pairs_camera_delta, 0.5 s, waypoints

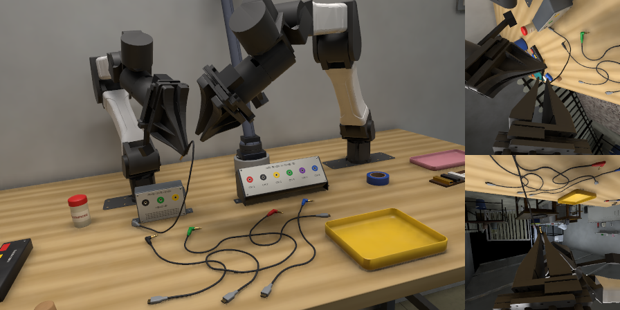R -92 -11 639, 66 58 -49, 67 -15 72, 6. L -51 -38 620, -76 63 14, 56 75 -35, 13. Camera 329, -9 -96 -28

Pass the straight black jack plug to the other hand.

R: position x=+0 y=+1 z=+0 rotation rx=+0.1 ry=+0.1 rz=+0.1 grip=-5 | L: position x=-18 y=+18 z=+4 rotation rx=-0.3 ry=-0.1 rz=-0.5 grip=+1
